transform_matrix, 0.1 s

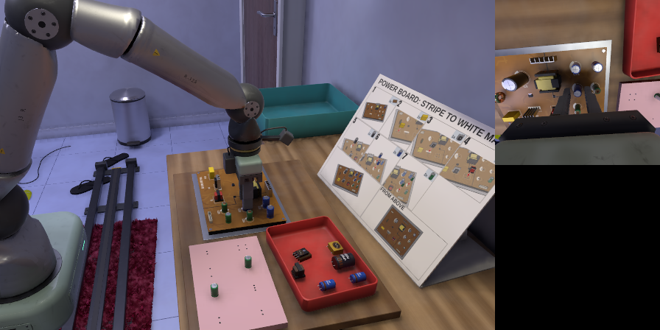R 523 29 59, 0 0 -100, 1 -100 0, 27. Base. Camera 381 -693 561, 17 85 -49, 98 -21 -1
matrix: 1.000 0.009 0.000 0.523 0.009 -1.000 -0.002 0.029 0.000 0.002 -1.000 0.059; gripper: 0.027
base: 0.000 0.000 0.000

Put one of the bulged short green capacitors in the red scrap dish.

matrix: 1.000 0.010 0.000 0.523 0.010 -1.000 -0.001 0.024 0.000 0.001 -1.000 0.091; gripper: 0.024
